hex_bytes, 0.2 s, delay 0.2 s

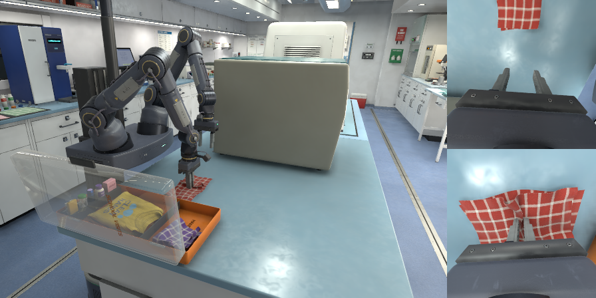R -136 566 1087, 0 100 0, -39 0 -92, 9. L -79 448 1285, -3 100 -7, -93 0 38, 50. Base. Camera 579, 1 34 94, 100 -2 0

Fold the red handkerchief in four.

80C7FA7D9800800800EF88008008008008008008A7800800800
